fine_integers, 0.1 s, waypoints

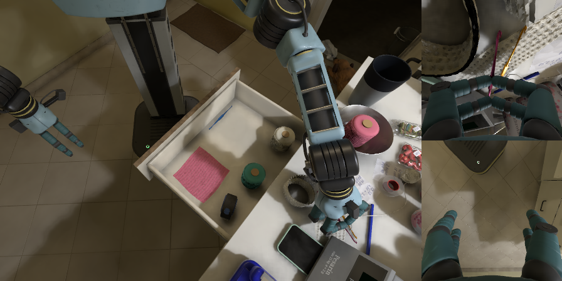R 373 -200 151, 0 0 -100, 71 71 0, 112, tips 19 -66 131, 19 66 131, -19 66 131, -19 -66 131. L 667 524 165, 39 36 -84, -42 89 19, 0, tips 19 7 108, 19 -8 109, -19 -7 108, -19 7 108. Camera 708 225 726, -44 2 -90, 7 100 -1
37321,-20001,15060,11984,29026,37,11170,1859,-6590,13114,1857,6582,13118,-1857,6587,13094,-1857,-6574,13119,66746,52426,16522,-5087,25814,3979,0,1855,703,10808,1857,-755,10898,-1857,-658,10822,-1857,651,10769

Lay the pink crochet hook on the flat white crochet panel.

37283,-19994,15025,11866,29090,27,11170,1859,-6583,13117,1857,6619,13104,-1857,6465,13123,-1857,-6567,13123,66676,52462,15616,-5208,25812,4009,0,1854,394,10550,1857,-651,10855,-1857,-533,10700,-1857,548,10727
